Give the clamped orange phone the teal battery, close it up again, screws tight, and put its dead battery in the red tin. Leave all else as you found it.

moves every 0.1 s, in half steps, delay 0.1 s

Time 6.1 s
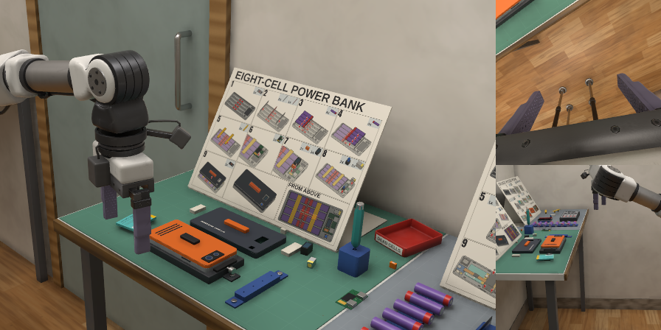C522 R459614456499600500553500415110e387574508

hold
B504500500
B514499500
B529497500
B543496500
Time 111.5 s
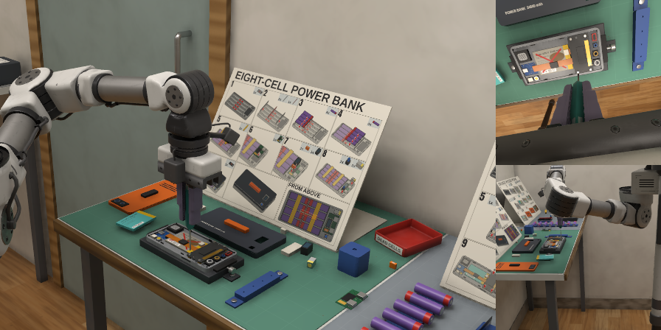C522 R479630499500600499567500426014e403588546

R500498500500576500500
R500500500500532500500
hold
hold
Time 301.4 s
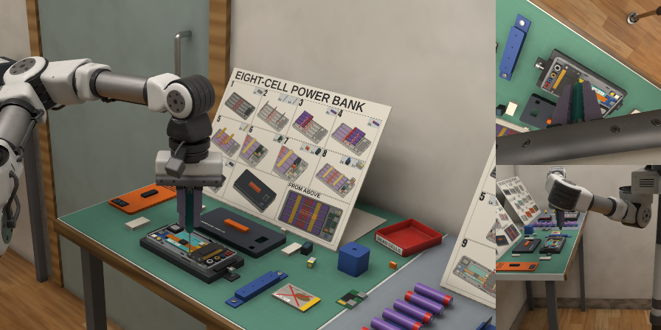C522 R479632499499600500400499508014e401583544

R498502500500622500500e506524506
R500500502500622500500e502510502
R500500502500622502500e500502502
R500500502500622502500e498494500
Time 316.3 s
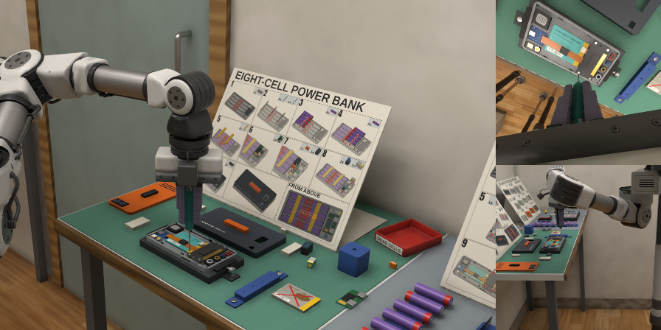C522 R479631500499600499600501509014e399580543

R500500500500376500500e500502500
R498500500500376500500e500502500
R498500500500376500500e498496498
R500498498500374500500e500498500
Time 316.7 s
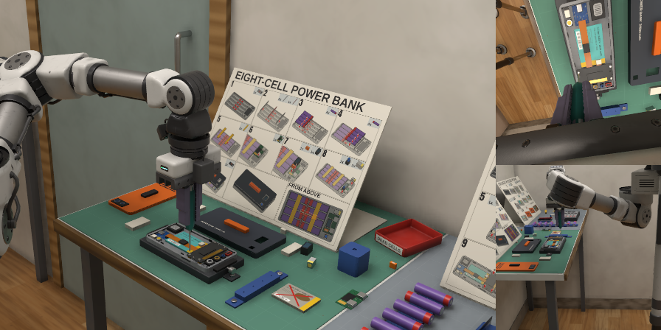C522 R479631500499600499558501581014e399580543

R500498498500374500500e500498500
R500500498500376500500e502500500
R500500500502376500500e502500500
R500500498502376500500e502498498
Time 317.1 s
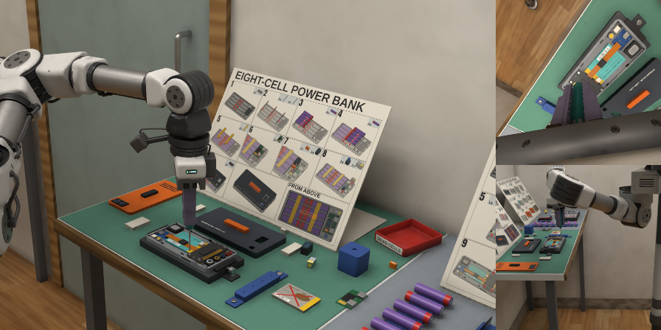C522 R479631500499600499475501597014e399579543

R502498500500374500500e502502500
R500498500500374500500e498494498
R502498500500384500500e502510506
R500500500500424500500e506516506
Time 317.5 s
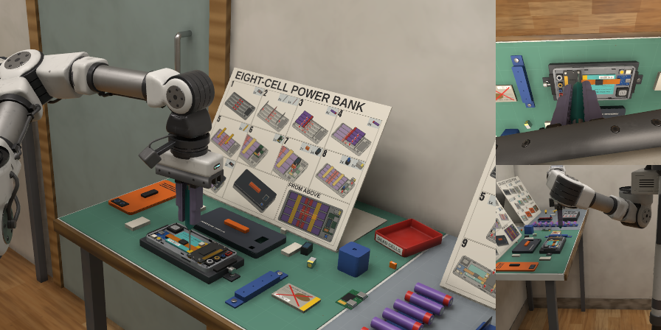C522 R479630499500600499409500542014e399579543

R502500500500468500500
R500500500
hold
hold
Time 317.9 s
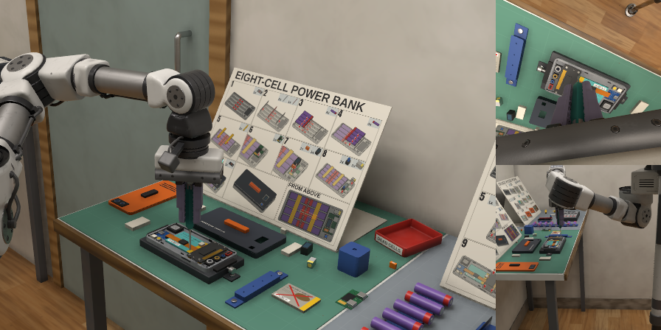C522 R479630499499600500400500510014e400581543

R500506500500496500500
R500512500500490500500
R498514500
R500510500500500500500
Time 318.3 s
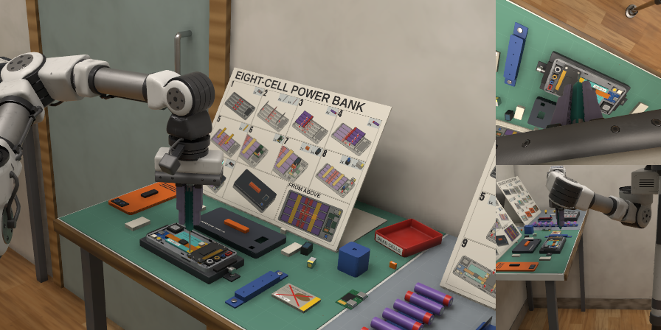C522 R479632499499600500400499507014e400581543

R500504500500522500500
R500504500500550500500
R498504500500584500500
R498504500498608500500
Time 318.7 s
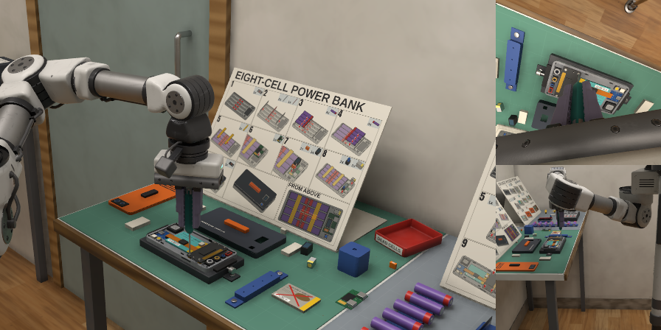C522 R479632499500600500402500521014e400583544

R500502500500622502500e512528508
R500502500500626502500
R500502502500626500500e500506502
R500502502498624500500e496504502
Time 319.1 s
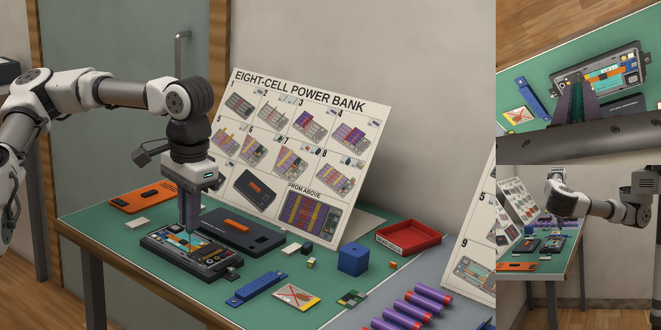C522 R479633499499600500447500585014e403590546

R500502502498624500500e496496498
R500502500500626500500e498496498
R500502500500626500500e500500500
R500502500500626500500e498492498
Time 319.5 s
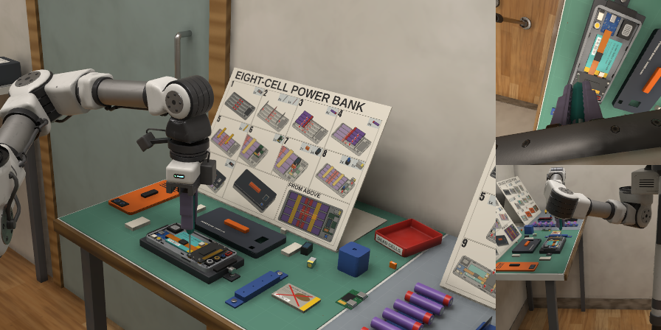C522 R479633500500600499531501595014e402589546

R500502502500624502500
R500502500500624502500e502500500
R502502500500626500500e504504500
R500502500500626500500e498494498
